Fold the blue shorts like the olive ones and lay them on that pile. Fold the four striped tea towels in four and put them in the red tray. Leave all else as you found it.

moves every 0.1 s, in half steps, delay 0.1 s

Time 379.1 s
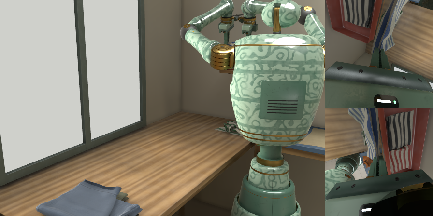C514 R625535748509595529552471580004e684494700 L597532766509595529448529420004e537515719

hold
hold
hold
hold
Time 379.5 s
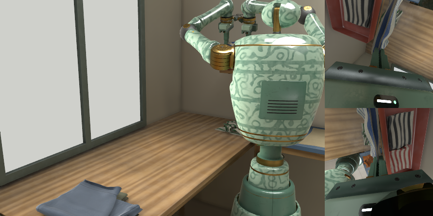C514 R625534748509595529552471580004e684494700 L597532766509595529448529420004e536515718

R500498498500500500500 L500498498500500500500
hold
hold
hold
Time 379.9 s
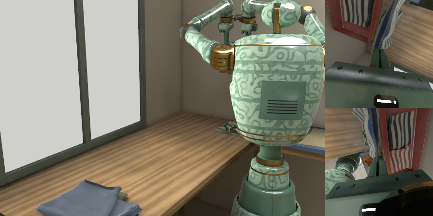C514 R624534747509595529551471581004e683494700 L597532765509595529448529420004e536515718

hold
hold
hold
hold
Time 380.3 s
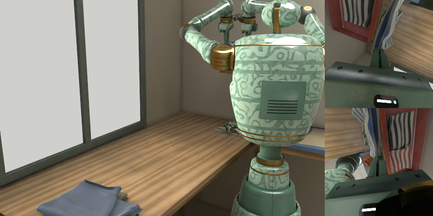C514 R624534747509595529551471581004e683494700 L597532765509595529448529420004e536515718

hold
hold
hold
hold
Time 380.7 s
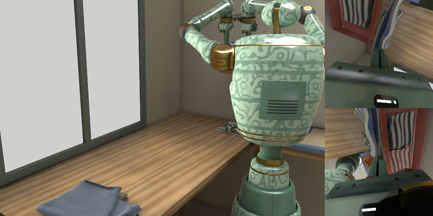C514 R624534747509595529551471581004e683494700 L597532765509595529448529420004e536515718

hold
hold
hold
hold
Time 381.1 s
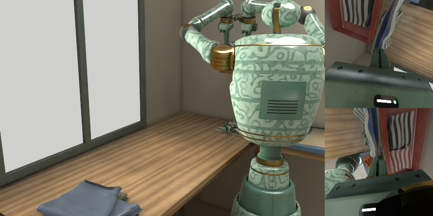C514 R624534747509595529551471581004e683494700 L597532765509595529448529420004e536515718

hold
hold
hold
hold
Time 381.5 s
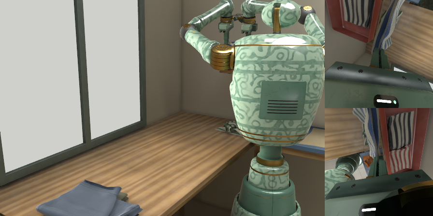C514 R624534747509595529551471581004e683494700 L597532765509595529448529420004e536515718

hold
hold
hold
hold
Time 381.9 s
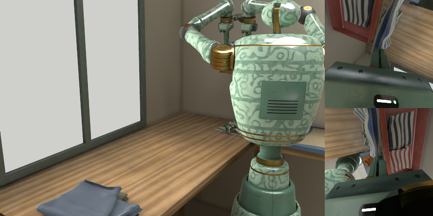C514 R624534747509595529551471581004e683494700 L597532765509595529448529420004e536515718

hold
hold
R515504521 L513504520502500500500
R528508543502502500500 L526508543
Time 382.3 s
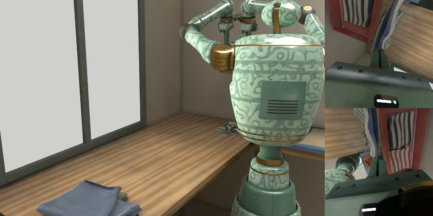C514 R624534747509595529551471581004e683494700 L597532765509595529448529420004e536515718

R538510557504502500500 L534510557504500500500
R538510559 L534510557
R536510555504502500500 L532510553506502500500
R534508553 L530508551506502500500
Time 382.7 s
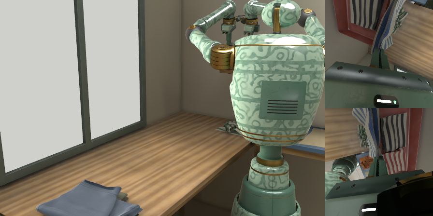C514 R631536758509595530552470580004e685498703 L603534776510595530448530420004e546518723

R534508555504502498500 L530508553506500500500
R536510557504500498500 L532510555506500500500
R536510555506500498500 L532510555506500500500
R534510553 L530510553506500500500
